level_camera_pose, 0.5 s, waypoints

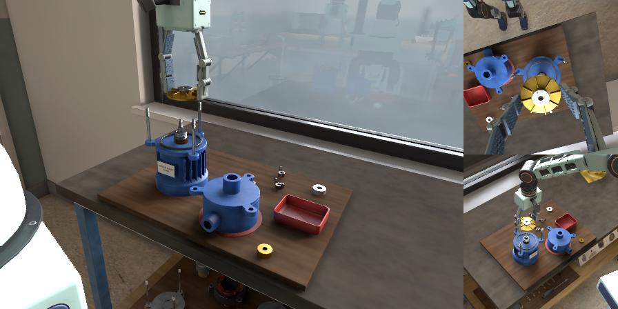R -96 172 706, 0 100 1, -85 0 53, 79. Base. Camera 423, 2 42 91, 100 -4 0
R476543426500600501415500553079 B500500500

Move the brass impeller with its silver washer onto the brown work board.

R502549439500600501431499572069
